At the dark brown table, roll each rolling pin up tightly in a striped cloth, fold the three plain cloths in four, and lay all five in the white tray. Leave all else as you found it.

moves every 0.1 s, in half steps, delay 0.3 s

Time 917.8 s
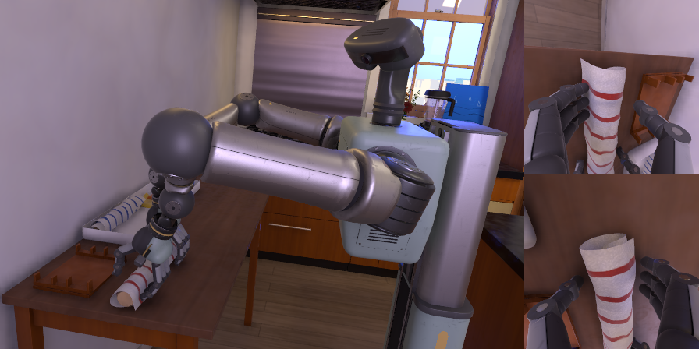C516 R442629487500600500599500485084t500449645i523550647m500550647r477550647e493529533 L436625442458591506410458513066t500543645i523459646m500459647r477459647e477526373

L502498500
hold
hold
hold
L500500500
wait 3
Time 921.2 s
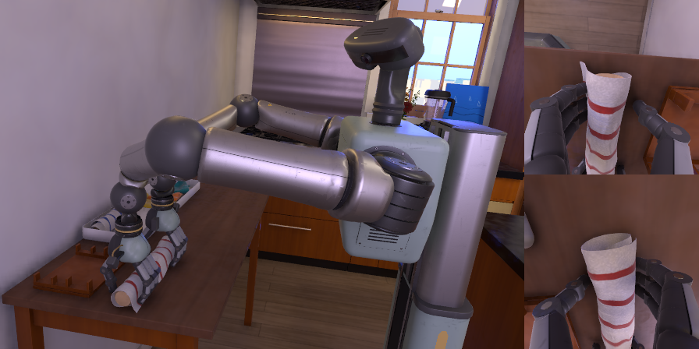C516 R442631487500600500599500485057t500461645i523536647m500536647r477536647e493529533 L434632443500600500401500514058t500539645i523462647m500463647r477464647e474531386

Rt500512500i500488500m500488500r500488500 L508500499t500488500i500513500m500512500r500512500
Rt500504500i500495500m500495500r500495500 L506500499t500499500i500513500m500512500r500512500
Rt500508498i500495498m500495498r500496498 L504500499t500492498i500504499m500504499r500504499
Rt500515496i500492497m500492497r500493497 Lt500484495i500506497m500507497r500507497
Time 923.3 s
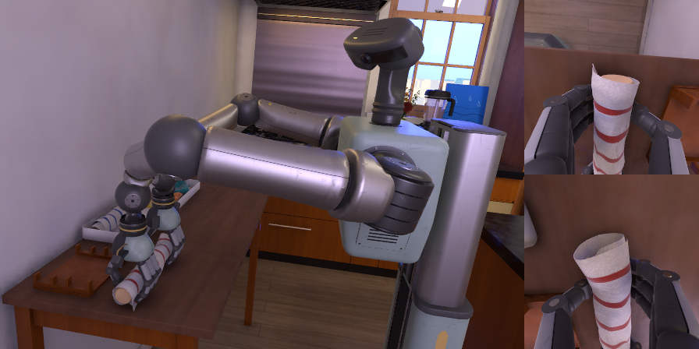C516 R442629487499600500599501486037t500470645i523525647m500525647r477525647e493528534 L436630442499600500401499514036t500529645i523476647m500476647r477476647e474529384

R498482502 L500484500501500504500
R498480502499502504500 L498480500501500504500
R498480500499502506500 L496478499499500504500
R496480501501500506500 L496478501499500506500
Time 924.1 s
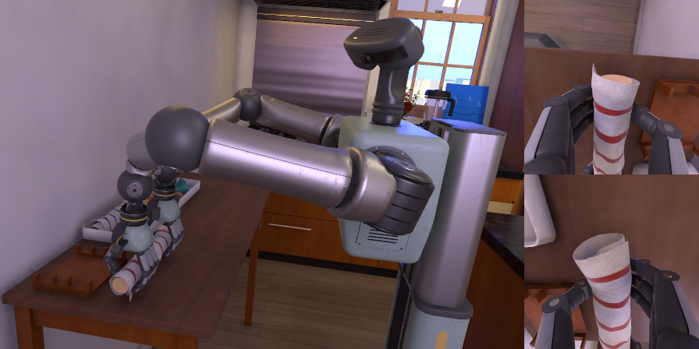C516 R440622487493600501599507486037t500471645i523525647m500525647r477525647e495524535 L434623443493600501401493514035t500529645i523475647m500476647r477476647e475525382

hold
hold
hold
B500494500
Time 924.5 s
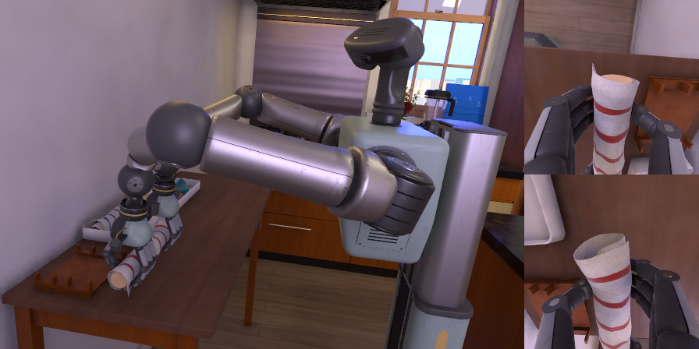C516 R439620487492600502599508486037t500471645i523525647m500525647r477525647e495523535 L433621443491600501401491514035t500529645i523475647m500476647r477476647e476524382

B500483500
B500471500
R505498511498502502500 B500461499
B500451499
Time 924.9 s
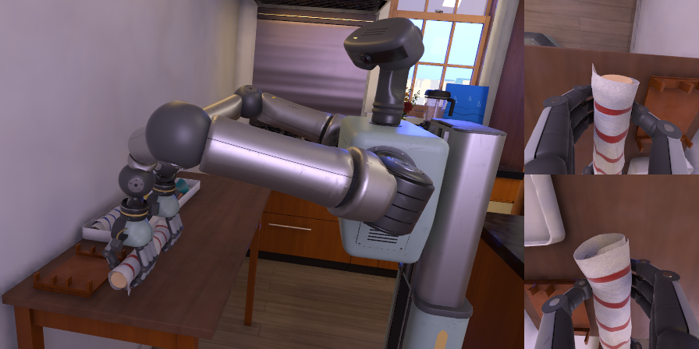C516 R439620489492600502599508486037t500471645i523525647m500525647r477525647e495523538 L434621444491600502401491514035t500529645i523475647m500476647r477476647e476524385

B501444499
L502496500 B501440500
B500437499
Rt500505498i500497499m500497499r500497499 B500436499
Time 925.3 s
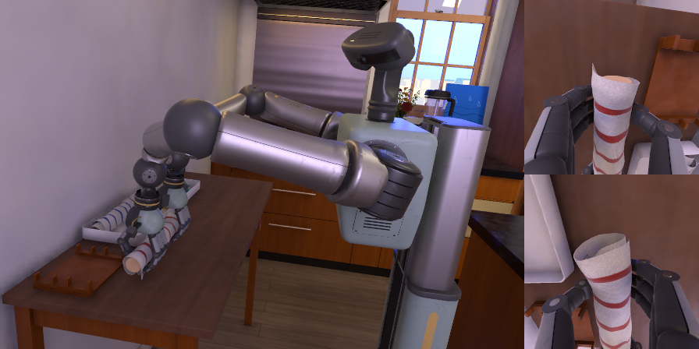C516 R442620511491600501599509485037t500471645i523525647m500525647r477525647e498523560 L437621467491600501401491514035t500529645i523475647m500476647r477476647e478524406

Rt500510498i500495499m500495499r500495499 B500437499
Rt500515496i500492498m500492498r500492498 B501439499
B501445499
B500453499
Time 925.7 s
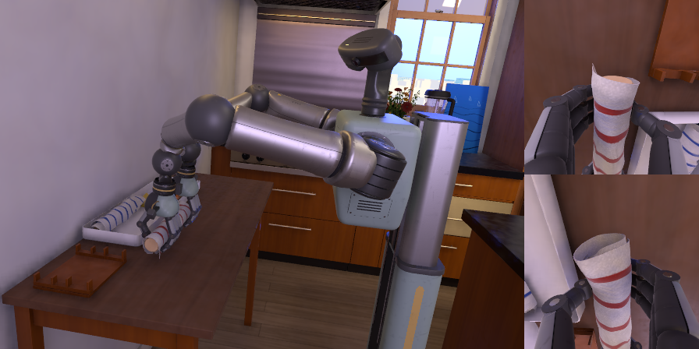C516 R446620539491600501598509485037t500471645i523525647m500526647r477525647e502523587 L440621495491600501401491515035t500529645i523475647m500476647r477476647e482524434

R501498494 B500462500
B500472500
B500483500
hold
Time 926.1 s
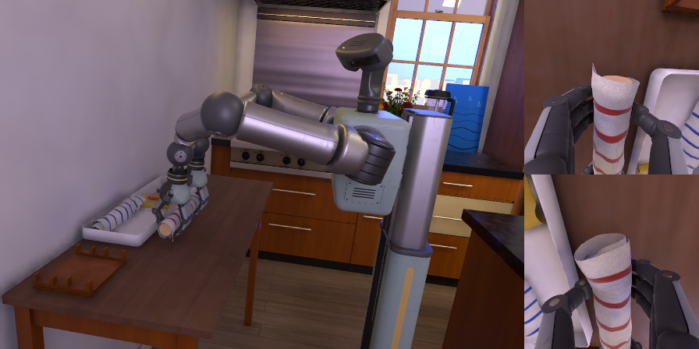C516 R449620561491600501598509485037t500471645i523525647m500526647r477525647e505523609 L443621517491600501401491515035t500529645i523475647m500476647r477476647e485524455

hold
R492490497502500502500 L493490495502500502500 B500500500
R482482502501500504500 L482484500501500504500
R475480507499502506500 L477480507499500506500
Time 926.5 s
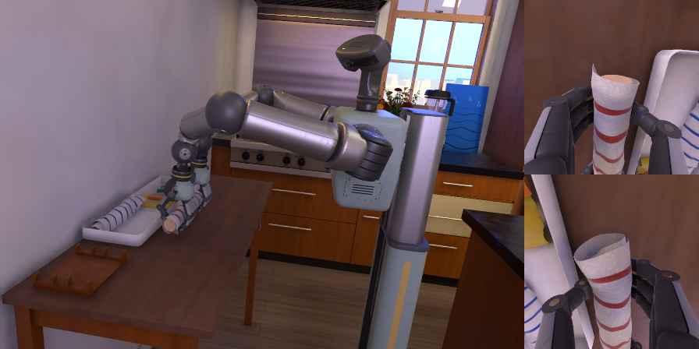C516 R450620565491600501598509485037t500471645i523525647m500526647r477525647e506523613 L443621520491600501401491515035t500529645i523475647m500476647r477476647e485524459

R473482506499502506500 L475482507499500506500
R471486502501500506500 L471486502501500506500
R468488500501500506500 L470490500501500506500
R464490501501500506500 L466492499501500506500
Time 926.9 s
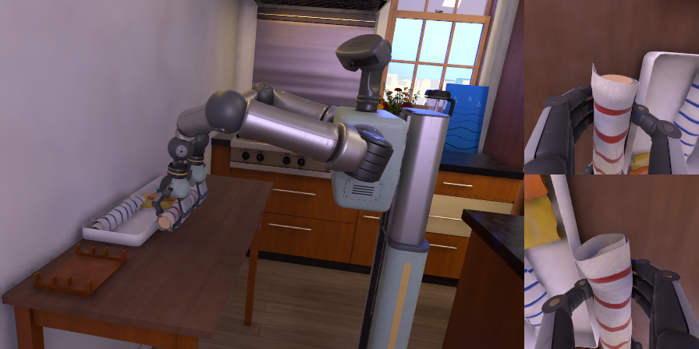C516 R444617566488599501598512485036t500471645i523525647m500526647r477525647e506522611 L438618521488599501402488515035t500529645i523475647m500476647r477476647e485523461

R459492503501500506500 L462492501501500506500
R457492502501502506500 L457494502501500506500
R455494504501502506500 L455494502501500506500
R455494504499500506500 L455494502499500506500
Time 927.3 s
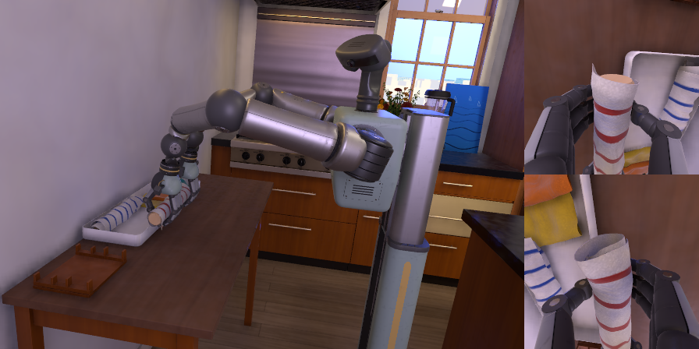C516 R436615566483599502597517485036t500472645i523525647m500526647r477525647e504522607 L430617521484599502402484515035t500529645i523475647m500476647r477476647e485523464

R455496502499500506500 L455496502499500506500
R457500504501502506500 L459500503501500506500
R461502503 L461504503
R463506503501500504500 L464508501499500504500
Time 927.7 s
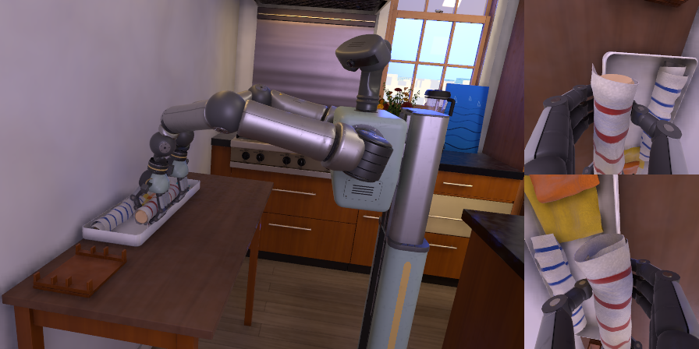C516 R425615567480598502597520485036t500472645i523524647m500526647r477526647e502524601 L419616522480598502403480515035t500529645i523475647m500476647r477476647e485525469

R463510503499500506500 L466510501499500504500
R469512504 L471512502501500504500
R479512503 L477514503
R488514502502502502500 L488514500499500504500
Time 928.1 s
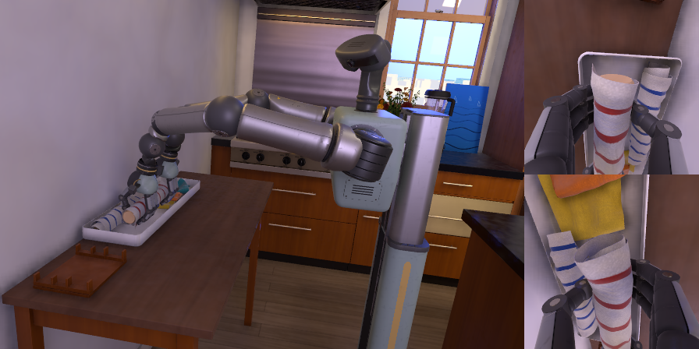C516 R416617567477597503596523485036t500472645i523524647m500525647r477526647e500529593 L410618523478597503404477514035t500528645i523475647m500476647r477476647e484529476

R494514501 L494514499
R498514500500500502500 L496516499
R498512502500500502500 L498514502
R499514504 L500514502
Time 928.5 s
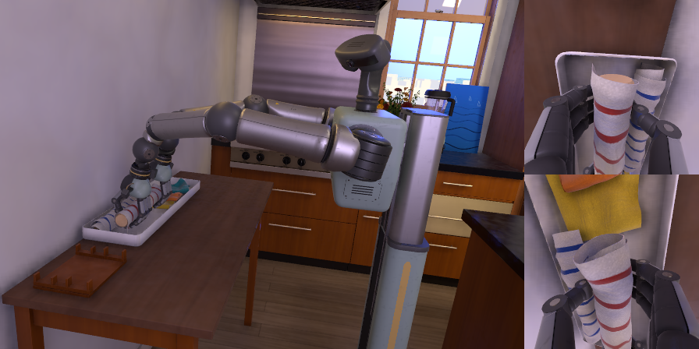C516 R411621568476597504596524485036t500472645i523524647m500526647r477526647e499534588 L406622523476597503404476514035t500528645i523475647m500476647r477476647e484532480

R502514500 L502512500
R504510501 L504510499
R506508501 L504508499
R506508501 L504508501
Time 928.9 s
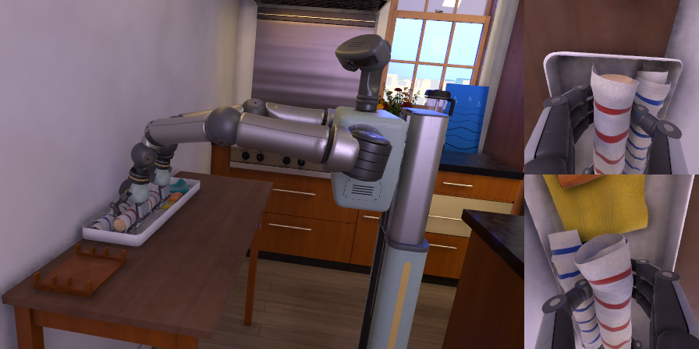C516 R410624568475597503596525485036t500472645i523524647m500525647r477526647e499537587 L404626523476597503404475514035t500528645i523475647m500476647r477476647e484535482

R506508501 L504506501
R506506501 L504506501
R506504501 L506504499
L506500499
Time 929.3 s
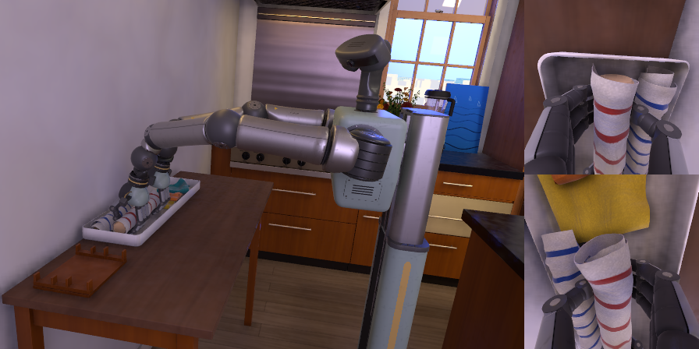C516 R410627568475597503596525485036t500472645i523524647m500525647r477526647e499538586 L404628523475597503404475514035t500528645i523475647m500476647r477476647e484537482

hold
hold
hold
hold
R508496501 L506496499
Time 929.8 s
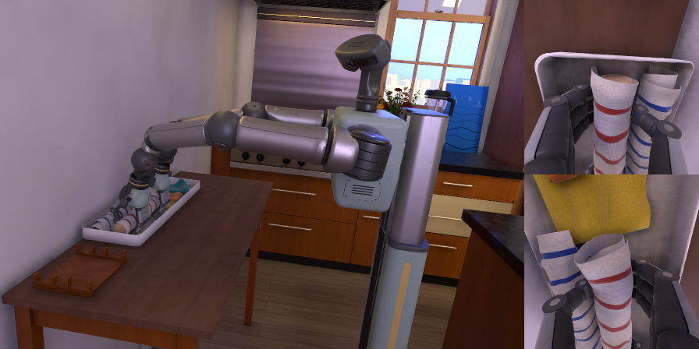C516 R410627568475597503596525485035t500472645i523524647m500525647r477526647e499539586 L404629523475597503404475514035t500528645i523475647m500476647r477476647e483537482

hold
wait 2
R508498501r500492498 L506498499t500484496
Rt500509498i500496499m500496499r500495499 Lt500489497i500505498m500504498r500504498
R508496501t500500499i500503499m500503499r500502499 L508498499t500499499i500497499m500497499r500496499
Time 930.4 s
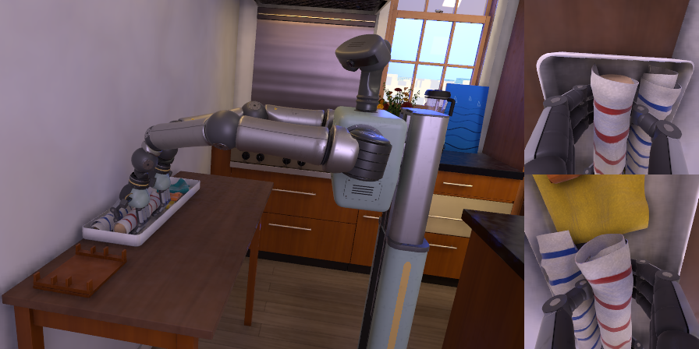C516 R411627568475597503596525485035t500472645i523524647m500525647r477526647e499538587 L405629523475597503404475515035t500528645i523475647m500476647r477476647e483537481

R508496501t500494500i500508500m500507500r500507500 Lt500506500i500493500m500492500r500492500
R510496501t500493500i500509500m500507500r500507500 L508496499t500507500i500493500m500492500r500491500
Rt500492500m500507500r500506500 L508496499t500507500i500494500m500493500r500493500
R508496501t500494500i500503500m500504500 Lt500505500m500497500r500497500
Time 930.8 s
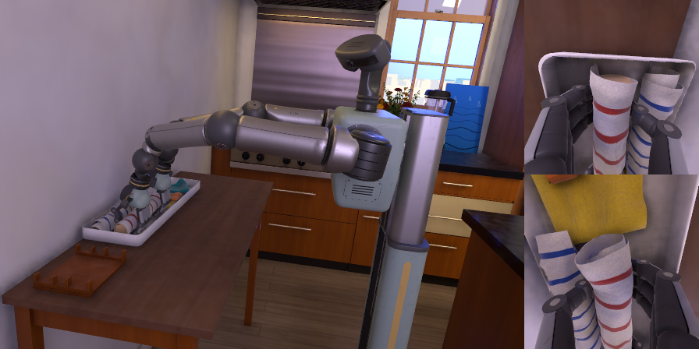C516 R411627568475597503596525485039t500471645i523527646m500528646r477529647e499538588 L405629523475597503404475515039t500529645i523472647m500472647r477473647e483537480

R508498499t500498500m500501500r500501500 L506498499t500502500i500499500
Rr500499500 Lt500500501m500501500
Rt500501500m500499500 Lt500499500i500501500
hold
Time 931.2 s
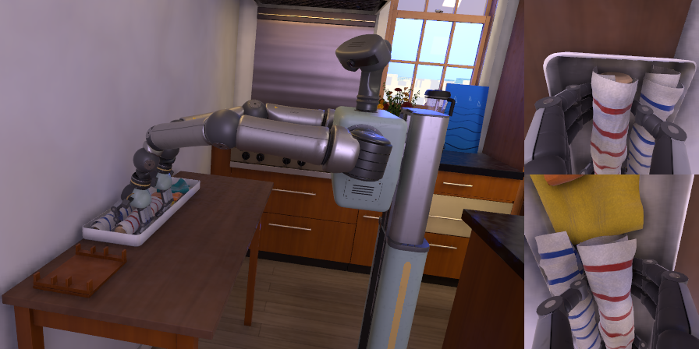C516 R412627568475597503596525485052t500464645i523533647m500534647r477534647e499537589 L406629523475597503404475514052t500536645i523466647m500466647r477467647e483536480

hold
hold
L502498500500500502500
R502498502500500502500
R502498502501500504500 L502498500501500504500
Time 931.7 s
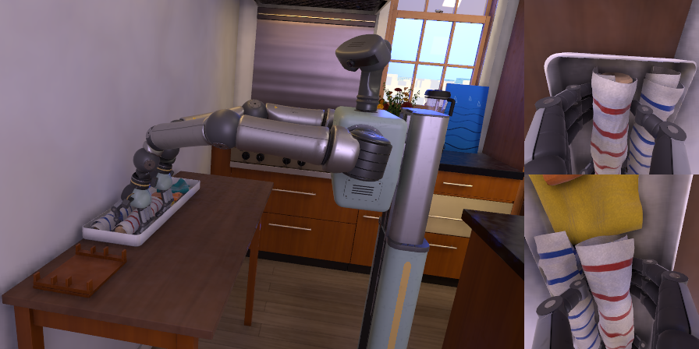C516 R412627568475597503596525485051t500465645i523533647m500533647r477533647e499537589 L406629523475597503404475515050t500535645i523467647m500467647r477467647e483536480

R502496502501500504500 L500496500501500504500
R500496500499500506500 L500496498501500504500
R498496502499500506500 L498496500501500506500
R498496502501500506500 L498496502501500506500
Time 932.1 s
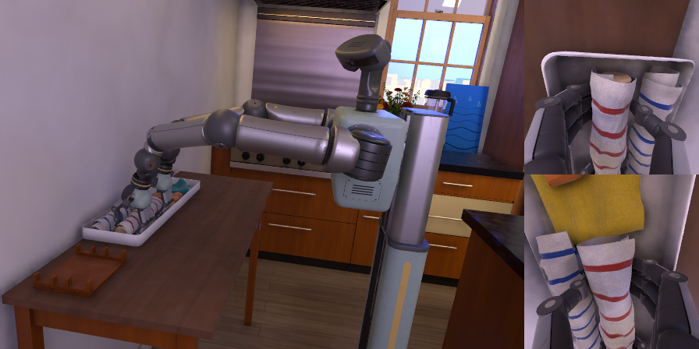C516 R412627568473596504595527485051t500465645i523533647m500533647r477533647e499537590 L406629523473596504405473514050t500535645i523467647m500467647r477466647e483536478

R498496500501500506500 L500496502501500506500
R500496502501500506500 L498496500501500506500
R500496502501500506500 L498496500501500506500
R500498502 L500496500499500506500
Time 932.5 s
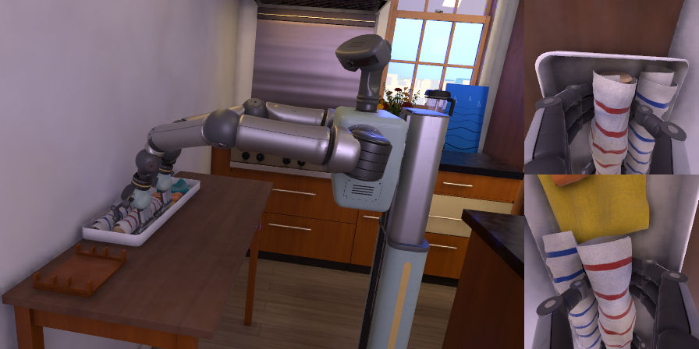C516 R410627568469595504594531485051t500465645i523533647m500533647r477533647e499536593 L405628524469595504406469514050t500535645i523467647m500467647r477466647e483536476

R500498502499500504500 L502498500499500504500
L500498500
R502498500502500502500 L500498500502500502500
R502498500502500502500
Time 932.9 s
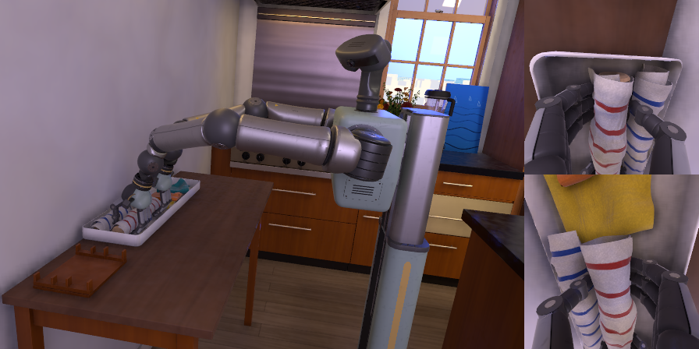C516 R409626568466594505593535485051t500465645i523533647m500533647r477533647e500535595 L404628524465594504407465514050t500535645i523467647m500467647r477466647e483535474

hold
hold
hold
R502498500
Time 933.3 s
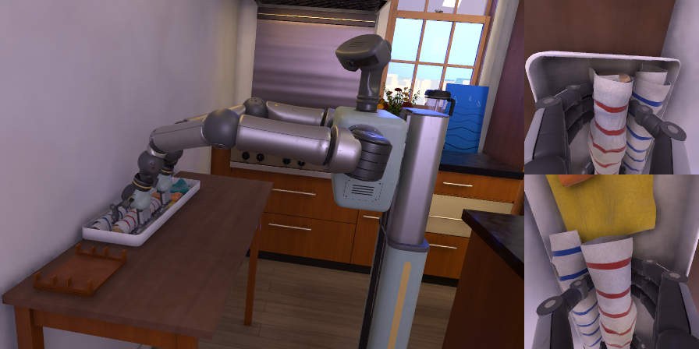C516 R409626568464593505592536486051t500465645i523533647m500533647r477533647e500535595 L403628524465593505408464514050t500535645i523467647m500467647r477466647e483535473

Rt500498500i500502500m500502500r500502500 Lt500502500i500498500m500498500r500499500
R506496501t500495500i500505500m500505500r500506500 L504496499t500505500i500495500m500495500r500495500
R508494501t500491500i500509500m500509500r500510500 L506492499t500509500i500492500m500491500r500492500
R508490501t500489500i500511500m500511500r500511500 L508488499t500511500i500489500m500489500r500489500
R508486499t500488500i500512500m500512500r500511500 L508486499t500512500i500488500m500488500r500488500
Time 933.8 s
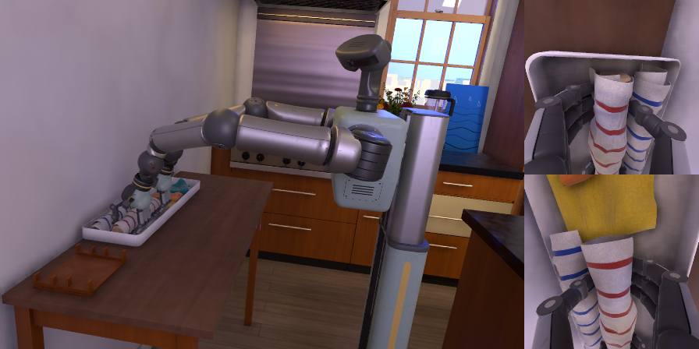C516 R409626568464593505592536486054t500464645i523535647m500535647r477535647e500535595 L404628524465593505408464514053t500536645i523465647m500466647r477465647e483535473

R506482501t500488500i500512500m500512500r500511500 L506482499t500513500i500488500m500488500r500488500
R504478501t500487500i500512500m500512500r500512500 L504478501t500513500i500488500m500488500r500488500
R502470500t500487500i500512500m500512500r500512500 L502470500t500513500i500488500m500488500r500488500
R502462500t500486500i500512500m500512500r500512500 L502462500t500514500i500488500m500488500r500488500
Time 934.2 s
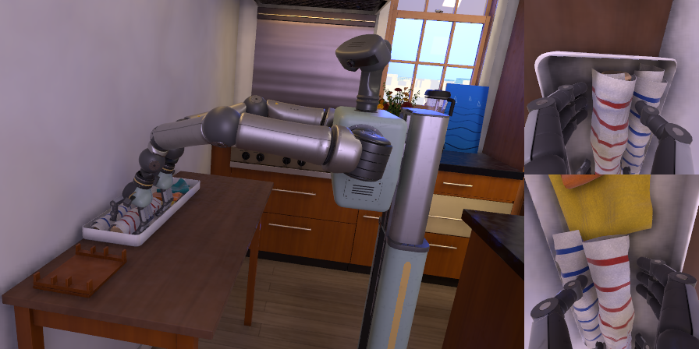C516 R410624568464593505592536486079t500452645i523548647m500548647r477548647e500533596 L404625523465593505408464514078t500548645i523452647m500452647r477452647e483533472

R502454500t500487500i500512500m500511500r500512500 L502454500t500513500i500489500m500489500r500488500e505474511
R504448501t500488500i500511500m500511500r500511500 L504448501t500511500i500489499m500489499r500489499
R512440500500500498500t500490500i500511499m500511499r500511499 L510438497t500509500i500489499m500489499r500490499
R522434501t500491500e508458499 L521434495500500498500t500509500i500491500m500491500r500492500
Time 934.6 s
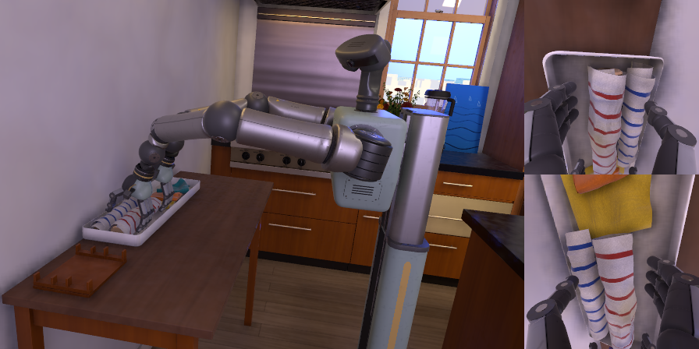C516 R410616568464593505592536486108t500437645i523563647m500563647r477563647e501529597 L404618523465593505408464514107t500563645i523438647m500438647r477438647e484528472

R533436498501498496500i500504500m500504500r500504500 L534436490499500496500m500495500r500495500
R544442500499498494500 L544442490499500494500r500498500
R556454503499500492500 L554454487499500492500
R568462507499500492500 L563462482499498492500
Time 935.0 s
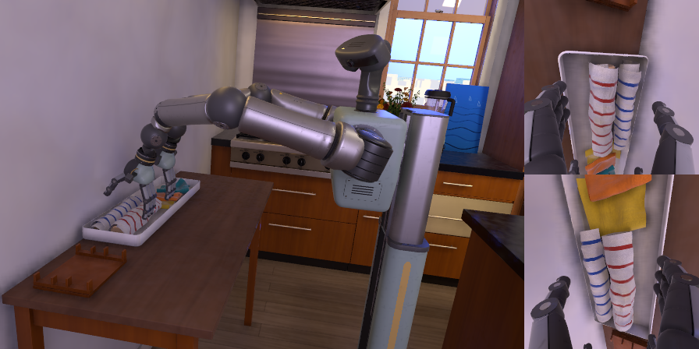C516 R414603568466594505593534487126t500425645i523574646m500573646r477574646e503519599 L408604522466594505407465514126t500574645i523426647m500426647r477426647e486520468

R579470511499500492500 L573470480499500492500
R587474516499500492500 L580474476499500492500
R586480518499500492500 L580478476499500492500e518474458
R580486517499500492500e526480544 L576484478499500492500e522466469
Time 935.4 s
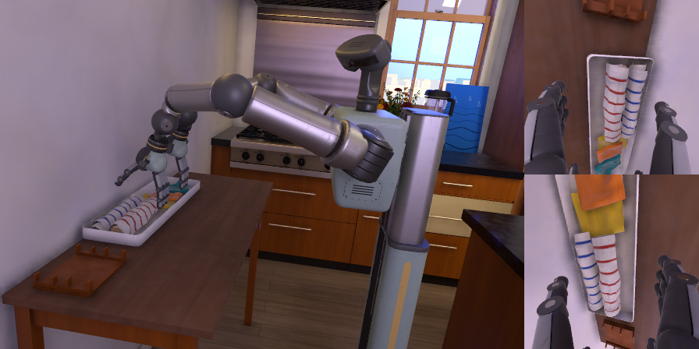C516 R428594569471596505595529487126t500424645i523574647m500574647r477574647e508511609 L421596519471596504405471514126t500575645i523426647m500426647r477426647e489513459

R573490516499500492500e528470530 L567490481499500492500e518474472
R565494515499502492500e527474526 L561494482499500494500e511488475
R561494512499502492500e523484527 L557496483499500494500e511492475
R559496512499500494500 L555496483499500494500e515486480
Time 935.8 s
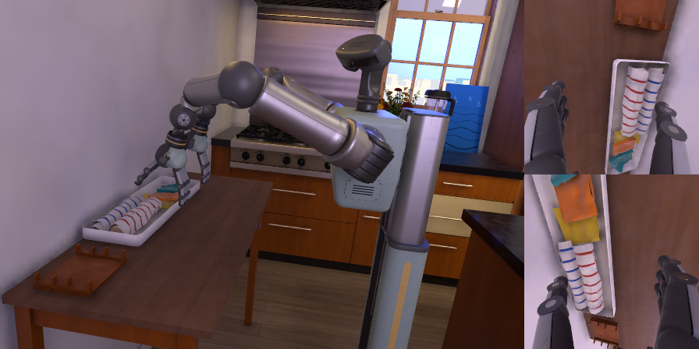C516 R445591573476597504596525487126t500424645i523574647m500574647r477574647e515505619 L438592514476597504404476514126t500575645i523426647m500426647r477426647e494507450

R555494511499500494500 L550496485499500494500e516478484
R555496513499500494500 L548494486e514484484
R551496513 L546496486499500496500e511492481
R543498512501500496500e518490517 L540498487e508498485
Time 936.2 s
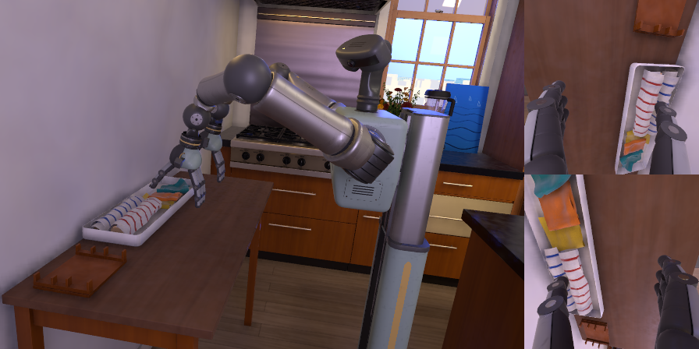C516 R458590575480598503597520486126t500424645i523574647m500574647r477574647e521502626 L449592510480598503403480514126t500575645i523426647m500426647r477426647e497503444

R525498507e511490506 L523498493501500496500
Re502498500 L508500497500500498500
hold
hold
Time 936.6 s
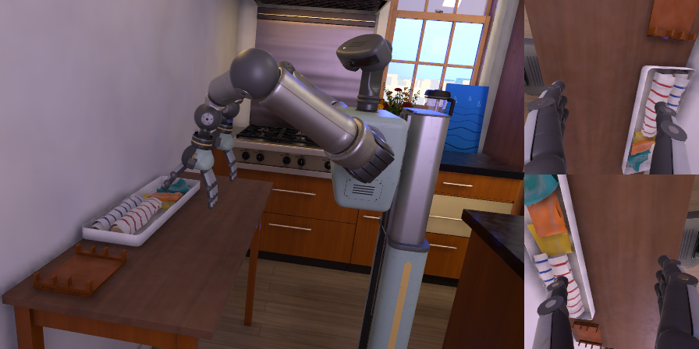C516 R467590578482598503597518486126t500424645i523574647m500574647r477574647e525501631 L457591507483598503403482514126t500575645i523426647m500426647r477426647e499502440

hold
hold
R502498498
R500498498
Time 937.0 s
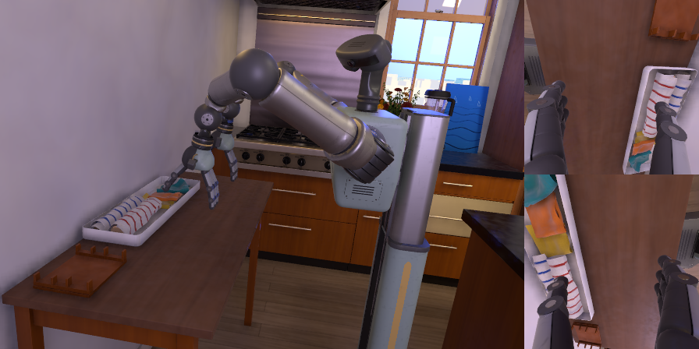C516 R466590578483598503597517486126t500424645i523574647m500574647r477574647e525501631 L457592507483598503403483514126t500575645i523426647m500426647r477426647e499502440

hold
hold
hold
hold
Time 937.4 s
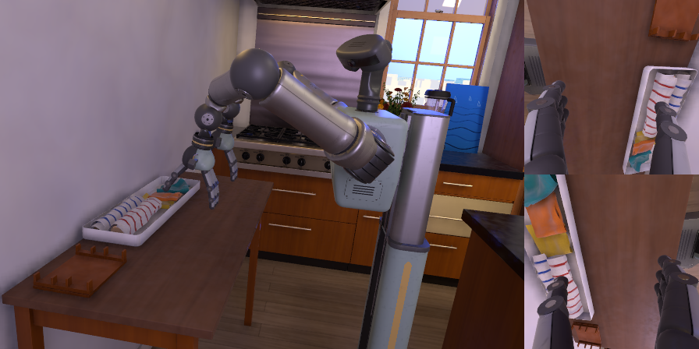C516 R466590578483598503597517486126t500424645i523574647m500574647r477574647e525500630 L457592507483598503403483514126t500575645i523426647m500426647r477426647e499502440

hold
hold
hold
hold
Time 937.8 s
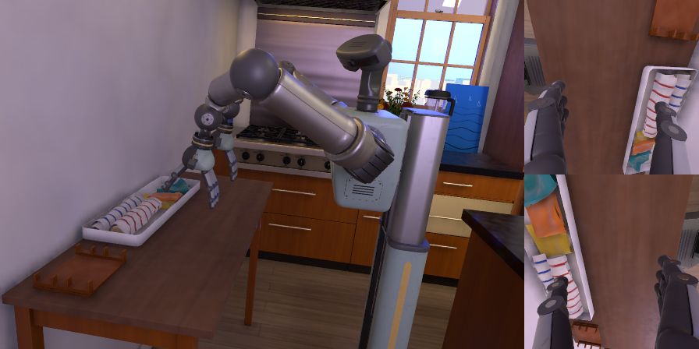C516 R466590578483598503597517486126t500424645i523574647m500574647r477574647e525500630 L457592507483598503403483514126t500575645i523426647m500426647r477426647e499502440

hold
hold
hold
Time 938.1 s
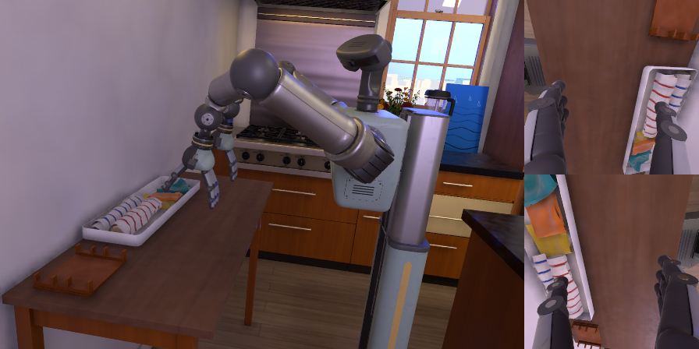C516 R466590578483598503597517486126t500424645i523574647m500574647r477574647e525500630 L457592507483598503403483514126t500575645i523426647m500426647r477426647e499502440

hold
hold
hold
hold
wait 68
done
